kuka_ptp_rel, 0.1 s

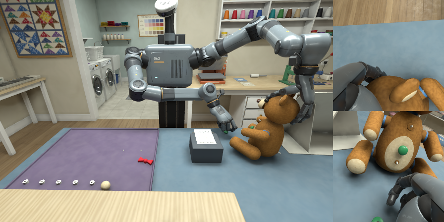R joints 66 -1 -86 93 29 -68 91, 350 317 30, -17 20 -97, 86 50 -5, 20, tips 18 21 108, 26 72 109, 6 44 75, -13 40 66. L joints -47 130 37 87 121 -76 56, 502 465 217, -39 -42 -82, -55 -61 57, 96, tips 18 13 121, 29 -106 122, 6 -108 123, -17 -97 121. Torso joints 627. Base. Camera 1102 101 469, -90 -11 -42, -11 99 -2

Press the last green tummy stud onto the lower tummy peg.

R: PTP_REL {A1 0.78, A2 -0.38, A3 -1.70, A4 -0.95, A5 0.02, A6 1.47, A7 1.59}
R: GRIP(20.6)
L: PTP_REL {A1 -0.04, A2 -0.01, A3 -0.02, A4 0.05, A5 -0.02, A6 0.08, A7 0.03}
L: GRIP(88.7)
